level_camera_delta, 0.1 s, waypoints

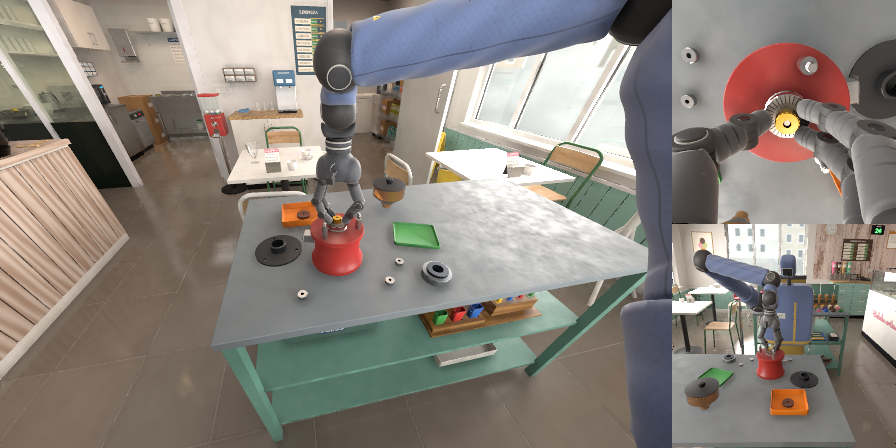R 5 334 525, 0 100 0, -95 0 32, 23, tips 0 -24 177, 15 22 178, -15 22 178. Camera 1335, 0 57 82, 100 0 0

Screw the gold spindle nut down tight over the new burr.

R501500502500431500499t500500500i500500500m500500500
